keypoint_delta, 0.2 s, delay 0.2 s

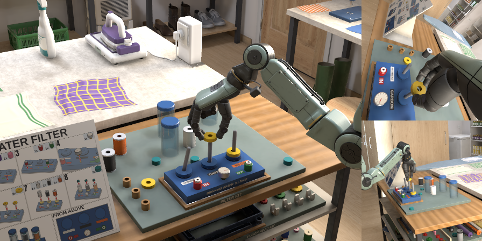R 88 763 1274, 0 100 0, -100 0 6, 32, tips 20 30 148, 31 82 150, 8 80 149, -13 51 67. Base. Camera 927, 0 49 87, 100 0 0

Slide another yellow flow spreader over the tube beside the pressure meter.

R500538501485501500514501499t501509498i500495499m500497499r500499501
